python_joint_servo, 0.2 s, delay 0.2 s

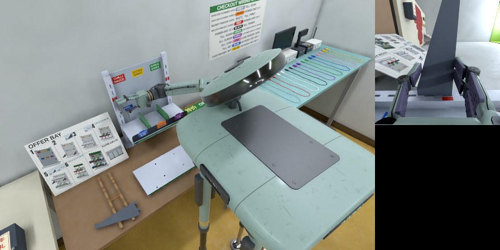R joints 47 111 -103 98 32 51 162, 729 249 321, -9 100 0, 1 0 100, 61. Torso joints 615. Base. Camera -247 383 983, 66 -35 -66, -51 -86 -5
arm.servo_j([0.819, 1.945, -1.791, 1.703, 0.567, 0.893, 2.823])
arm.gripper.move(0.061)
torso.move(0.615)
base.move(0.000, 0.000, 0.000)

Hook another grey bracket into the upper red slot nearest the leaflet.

arm.servo_j([0.815, 1.926, -1.801, 1.704, 0.560, 0.888, 2.809])
arm.gripper.move(0.051)
